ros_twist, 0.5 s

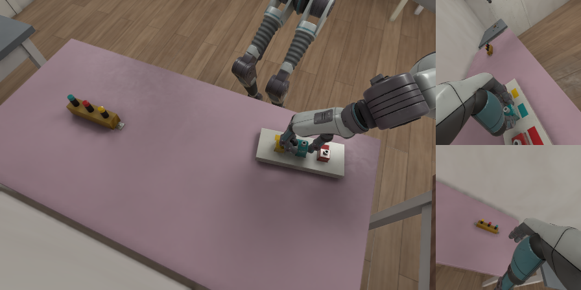R 625 -309 289, 0 0 -100, 100 0 0, 119, tips 21 -14 152, 30 130 154, 6 130 155. L 635 384 54, 3 8 -100, -41 91 7, 21, tips 21 -36 153, 34 -78 154, 9 -78 154. Camera 1023 396 648, -37 -29 -88, -60 80 -1

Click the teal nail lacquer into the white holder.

right_twist: {linear: {x: 0.000, y: 0.000, z: 0.000}, angular: {x: 0.00, y: 0.00, z: 0.00}}
right_gripper: {position: 0.119}
right_thumb: {thumb_x: 0.000, thumb_y: 0.000, thumb_z: 0.000}
right_index: {index_x: 0.000, index_y: 0.000, index_z: 0.000}
right_middle: {middle_x: 0.000, middle_y: 0.000, middle_z: 0.000}
left_twist: {linear: {x: 0.004, y: 0.009, z: -0.008}, angular: {x: -0.16, y: 0.07, z: 0.00}}
left_gripper: {position: 0.007}
left_thumb: {thumb_x: 0.000, thumb_y: 0.000, thumb_z: 0.000}
left_index: {index_x: 0.000, index_y: 0.000, index_z: 0.000}
left_middle: {middle_x: 0.000, middle_y: 0.000, middle_z: 0.000}
